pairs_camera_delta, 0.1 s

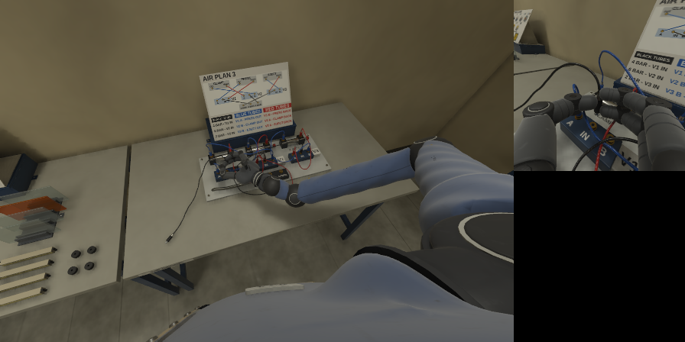R -140 -45 946, -76 -40 51, 62 -68 40, 2, tips 0 -15 159, 15 9 160, -15 12 161. Base. Head -16 53. Camera 829, 0 -59 -80

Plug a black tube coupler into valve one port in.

position x=-1 y=+8 z=+9 rotation rx=-0.1 ry=+0.0 rz=+0.0 grip=-2 thumb thumb_x=+0 thumb_y=+14 thumb_z=-9 index index_x=+0 index_y=-10 index_z=-6 middle middle_x=+0 middle_y=-13 middle_z=-8 | base forward=+0 left=+0 turn_left=+0.0 | head pan=+0.1 tilt=+0.0
